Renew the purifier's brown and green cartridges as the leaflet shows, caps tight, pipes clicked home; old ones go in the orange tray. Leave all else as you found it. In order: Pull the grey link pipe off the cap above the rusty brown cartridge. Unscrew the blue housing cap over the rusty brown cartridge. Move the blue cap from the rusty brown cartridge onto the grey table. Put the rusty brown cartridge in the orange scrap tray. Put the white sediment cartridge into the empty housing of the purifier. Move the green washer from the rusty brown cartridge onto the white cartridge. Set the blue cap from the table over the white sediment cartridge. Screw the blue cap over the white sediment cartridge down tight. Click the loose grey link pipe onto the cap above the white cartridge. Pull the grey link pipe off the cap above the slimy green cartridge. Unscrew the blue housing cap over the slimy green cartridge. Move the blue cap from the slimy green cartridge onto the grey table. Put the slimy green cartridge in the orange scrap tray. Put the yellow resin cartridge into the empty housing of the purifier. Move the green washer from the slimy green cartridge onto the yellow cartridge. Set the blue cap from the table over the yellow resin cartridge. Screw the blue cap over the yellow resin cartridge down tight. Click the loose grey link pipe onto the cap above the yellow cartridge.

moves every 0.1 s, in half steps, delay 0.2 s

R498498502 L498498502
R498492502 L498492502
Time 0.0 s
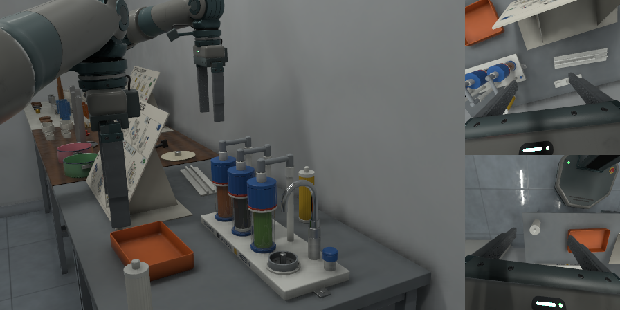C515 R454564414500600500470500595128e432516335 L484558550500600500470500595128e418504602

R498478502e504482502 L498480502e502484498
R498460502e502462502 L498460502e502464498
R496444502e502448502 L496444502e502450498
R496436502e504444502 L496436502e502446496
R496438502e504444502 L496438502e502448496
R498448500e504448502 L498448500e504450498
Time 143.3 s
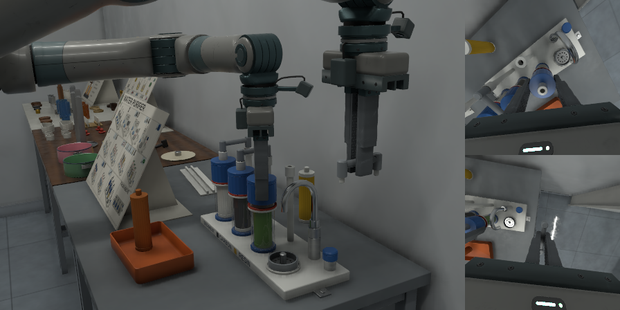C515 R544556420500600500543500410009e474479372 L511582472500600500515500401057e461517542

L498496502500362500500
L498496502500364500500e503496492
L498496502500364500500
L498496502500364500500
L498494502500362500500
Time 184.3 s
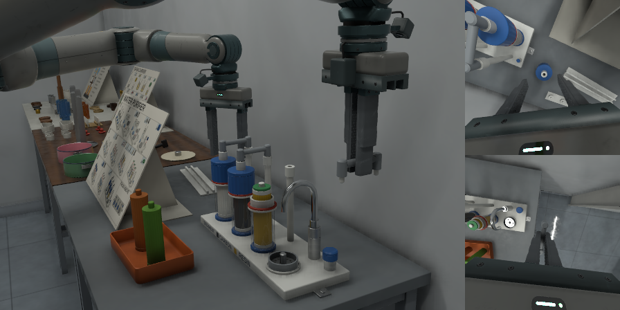C515 R544556420500600500543500410009e474480371 L494588548500600500416500554074e423514596

L498524500
hold
hold
hold
hold
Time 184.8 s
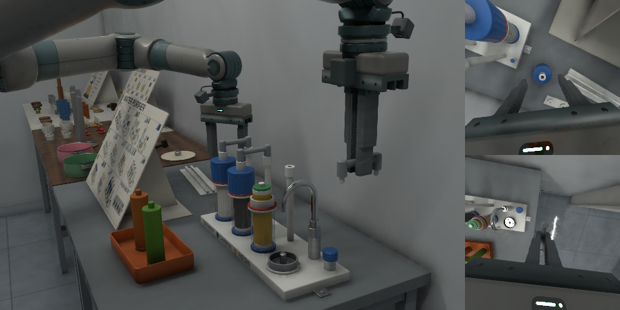C515 R544556420500600500543500410009e474480371 L493594549500600500416500554077e422517596

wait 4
L498498496
hold
hold
hold
L498504498500500500497
L498514498500500500494
L498532498
L498546498
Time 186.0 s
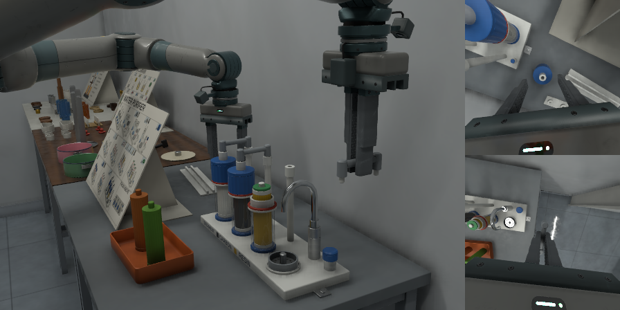C515 R544556420500600500543500410009e474480371 L493595549500600500416500554071e423518596

L498556500
L498562500
L498558498
L500552498
L500538498
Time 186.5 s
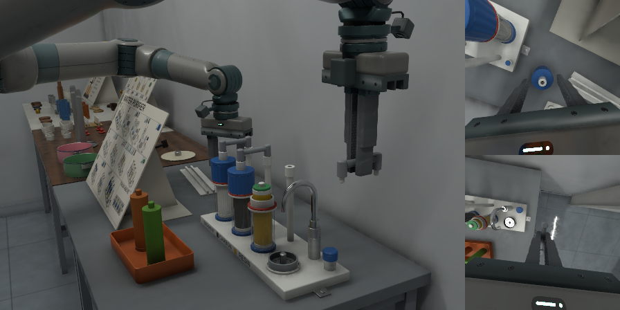C515 R544556420500600500543500410009e474480371 L493605549500600500416500554071e423524595

L498528498
L498514498
Le506500496
hold
L498498498500500500460
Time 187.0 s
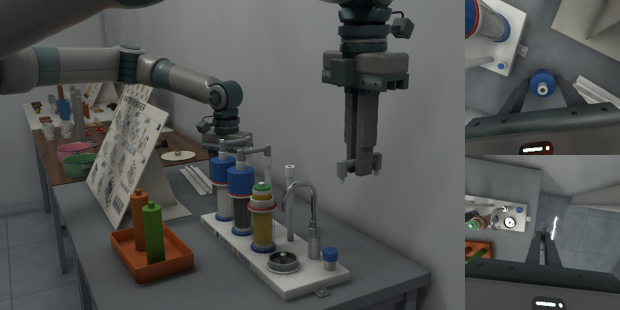C515 R544556420500600500543500410009e474480371 L493613549500600500416500554071e424526595

L498498498500500500460
L500498498500500500460
L500498498500500500490
L498498500500500500490
L498498500500500500490
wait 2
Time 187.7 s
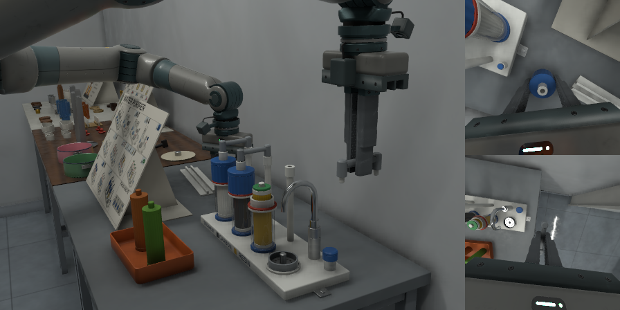C515 R544556420500600500543500410009e474480371 L493613549500600500416500554057e424526595

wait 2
L498488498
L498474498
L500450498
L498426498
L498400494
Re504508508 L499378490e504444498
L503366482e509434491
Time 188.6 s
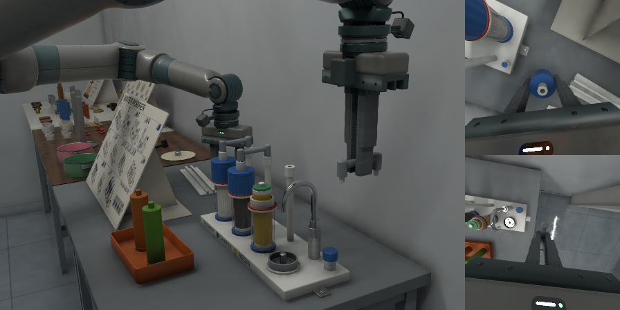C515 R544556420500600500543500410009e474480371 L493604549500600500416500554057e423522596

L504362474
L506362462
L509366449500496500500
L514376433500488500500
L517388417500478500500
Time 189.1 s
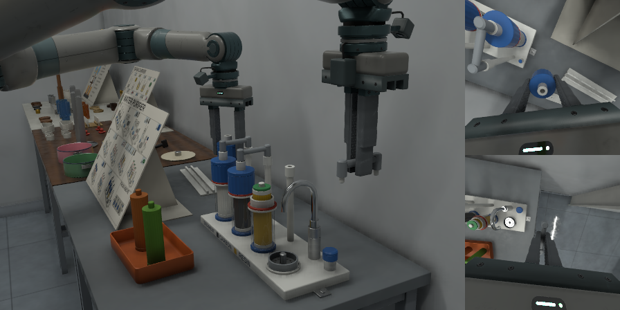C515 R544556420500600500543500410009e474480371 L495577544500600500416500554057e425508593

L520404399500474500500e560440432
L523420384500474500500
L524436374500474500500
L528454368500474500500
L530472364500474500500
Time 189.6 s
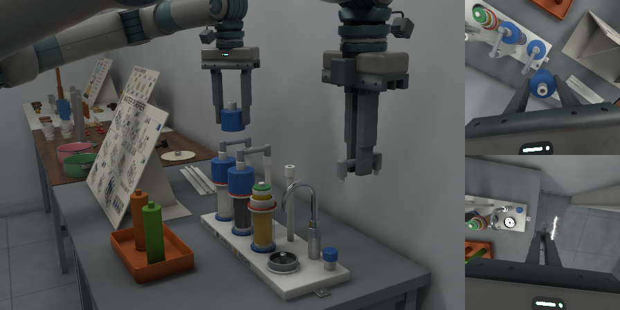C515 R544556420500600500543500410009e474480371 L499556525500600500409500540057e437496579

L530490364500474500500
L528510364500474498500e564494396
L526528366500476498500e560504396
L526544370500476498500e556516396
L524554378498478498500e552526399
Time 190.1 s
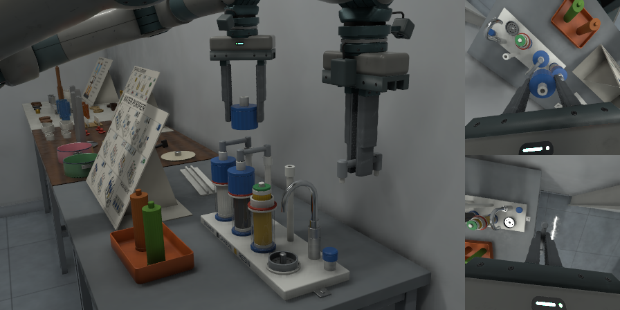C515 R544556420500600500543500410009e474480371 L505553496499600501402499522057e451493558

L522560396498480498500
L515560421498482498500
L509552449
L502540474
L499522490
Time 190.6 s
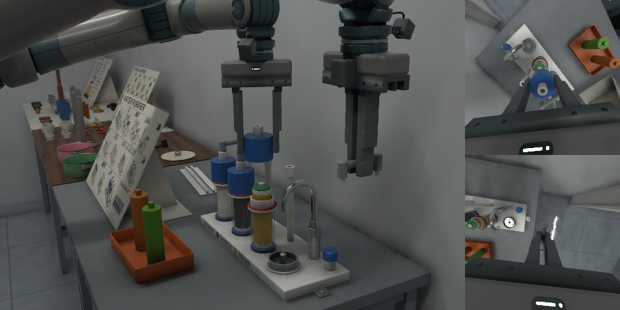C515 R544556420500600500543500410009e474480371 L510565474500600500400500507057e459498541

hold
hold
hold
hold
hold
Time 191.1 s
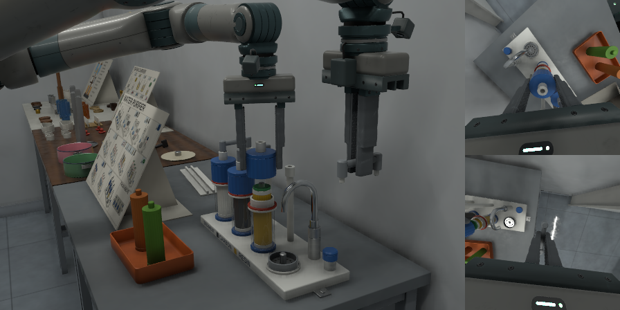C515 R544556420500600500543500410009e474480371 L511569472500600500400500506057e460500540

L498498502
L498498504
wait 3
L496504502
L496514500
L496528500
L498538500502500500500
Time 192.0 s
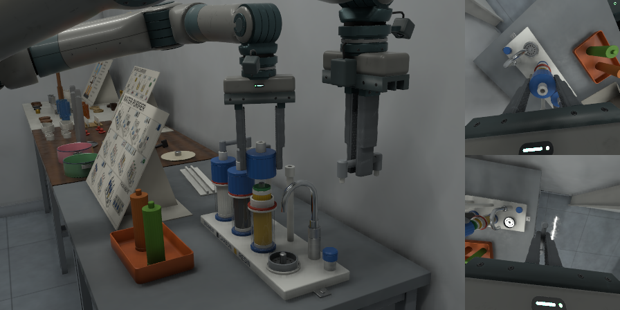C515 R544556420500600500543500410009e474480371 L511570472500600500400500506057e460501541

L498544500
L498544500
L498536500
L498526500
L496518500
